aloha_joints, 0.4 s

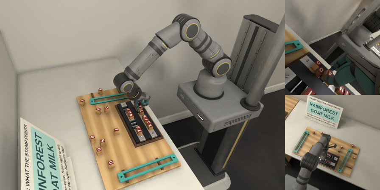R joints 7 39 9 93 -11 84 -173, 409 -36 64, 5 -12 -99, -100 -3 -5, 6, tips 14 26 104, 14 51 106, 6 38 53. Torso joints 581. Base. Camera 732 646 754, -34 -70 -63, -92 40 5
[0.116, 0.686, 0.157, 1.616, -0.198, 1.458, -3.011, 0.08, 0.014, 0.026, 0.104, 0.014, 0.051, 0.106, 0.006, 0.038, 0.053, 0.581, 0.000, 0.000, 0.000]

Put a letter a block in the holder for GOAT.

[0.166, 0.728, 0.207, 1.592, -0.207, 1.475, -3.023, 0.00, 0.014, 0.039, 0.100, 0.015, 0.038, 0.101, 0.006, 0.038, 0.053, 0.581, 0.000, 0.000, 0.000]
